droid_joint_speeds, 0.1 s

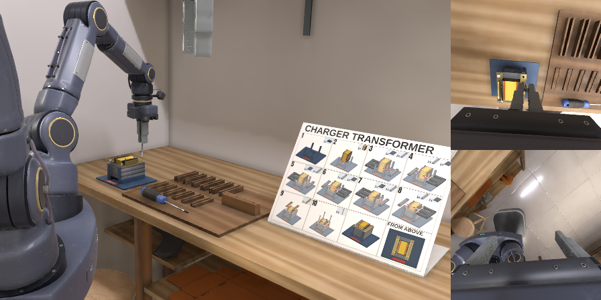R joints -92 14 -98 69 -6 111 -9, 346 -278 481, 0 0 -100, 0 -100 0, 110. L joints 43 20 -18 84 -5 60 -21, 294 609 149, 0 -1 -100, 59 -81 1, 8. Torso joints 526. Base. Camera 260 -889 493, 20 95 -25, 98 -20 3

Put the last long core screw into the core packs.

[0.00, 0.00, 0.00, 0.00, 0.00, 0.00, 0.00, 0.00, 0.00, 0.00, 0.00, 0.00, 0.00, 0.00, 0.00, 1.00, 0.000, 0.000, 0.000, 0.00]
